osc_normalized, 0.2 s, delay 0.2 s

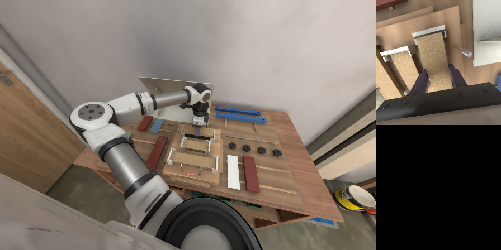R 683 116 91, 0 0 -100, 99 13 0, 50. Base. Camera 246 26 590, 66 22 -72, 32 -95 0

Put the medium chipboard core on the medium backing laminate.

[0.000, 0.000, -0.045, 0.000, 0.000, 0.000, 0.19, 0.000, 0.000, 0.000]
